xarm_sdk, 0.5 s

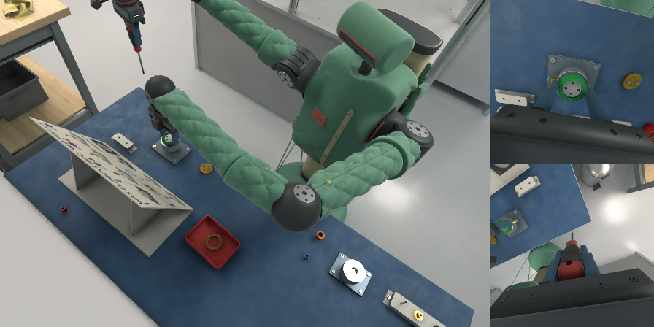R 551 -595 277, 0 0 -100, -4 -100 0, 32. L 631 -329 77, 0 0 -100, -13 99 0, 53. Base. Camera 936 282 900, -43 -36 -82, -73 68 8
right.set_servo_cartesian([550.8, -594.9, 276.6, 180.0, 0.1, -2.3])
right.set_gripper_position(244)
left.set_servo_cartesian([630.8, -328.9, 76.7, -179.8, 0.0, -172.8])
left.set_gripper_position(409)
base.move(0.0, 0.0, 0.0)

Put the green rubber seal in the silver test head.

right.set_servo_cartesian([550.8, -595.0, 276.8, 180.0, 0.1, -2.3])
right.set_gripper_position(0)
left.set_servo_cartesian([631.5, -328.8, 73.6, -179.8, -0.1, -172.8])
left.set_gripper_position(518)
